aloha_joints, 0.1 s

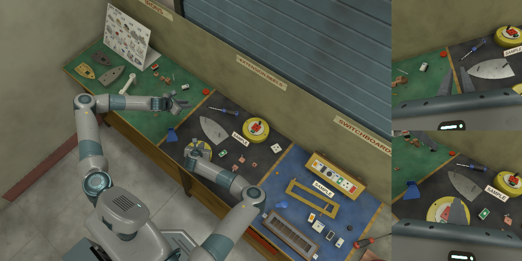R joints 75 0 -104 97 -153 66 83, 607 222 88, 60 38 -71, 54 -84 0, 0. L joints 81 68 -102 102 -134 36 52, 717 442 133, 70 -9 -71, -12 -99 0, 24. Torso joints 772. Camera 105 -362 1657, 30 38 -88, 71 -70 -6
[1.421, 1.184, -1.783, 1.788, -2.344, 0.620, 0.916, 0.19, 1.313, -0.004, -1.819, 1.696, -2.668, 1.158, 1.452, 0.00, 0.772]

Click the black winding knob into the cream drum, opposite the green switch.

[1.422, 1.182, -1.785, 1.782, -2.337, 0.616, 0.911, 0.19, 1.297, -0.008, -1.829, 1.673, -2.670, 1.142, 1.446, 0.00, 0.771]
